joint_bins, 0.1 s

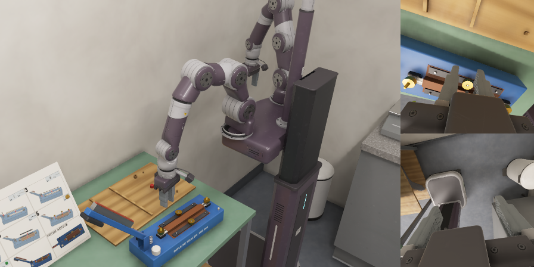R joints 20 17 -7 144 0 26 -20, 304 -278 253, 0 0 -100, 0 -100 0, 94. L joints 80 21 44 95 -1 19 -72, 120 523 115, -1 0 -100, 11 -99 0, 29. Torso joints 779. Base. Camera -689 1410 1127, 52 -68 -51, -78 -63 5

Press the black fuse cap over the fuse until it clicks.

128 128 128 128 128 128 128 255 115 125 133 134 129 120 137 80 128 128 128 128
